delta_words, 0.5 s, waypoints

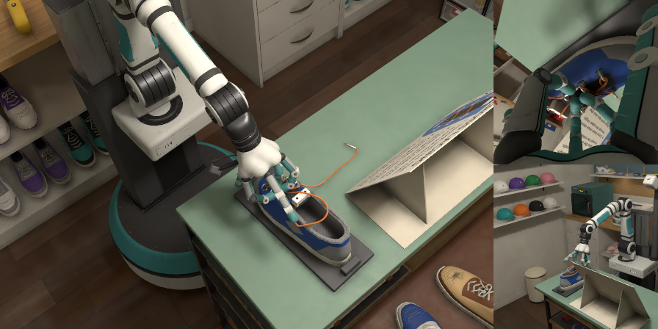R -14 1008 634, 37 88 -29, 75 -10 65, 13, tips 0 -15 132, 113 -36 129, 9 12 133, -9 12 132, -113 -36 129. Base. Camera 1114, -7 81 58, 100 8 0

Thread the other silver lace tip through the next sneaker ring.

R right 1 down 6 near 2 tipaway 0 close 8t500505500i499500500m497496500r503496500l500500500 B500500500
